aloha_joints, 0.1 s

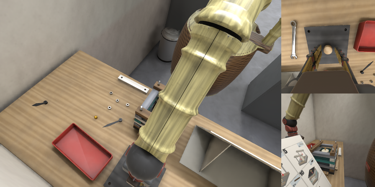R joints -4 47 28 64 0 41 -1, 728 53 49, 0 0 -100, 10 -100 0, 51. Torso joints 361. Base. Camera 813 66 695, -48 -27 -83, -60 80 8
[-0.075, 0.816, 0.484, 1.122, -0.005, 0.718, -0.020, 0.39, 0.361, 0.000, 0.000, 0.000]

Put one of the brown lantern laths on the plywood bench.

[-0.076, 0.768, 0.477, 1.146, -0.006, 0.750, 0.003, 0.34, 0.361, 0.000, 0.000, 0.000]
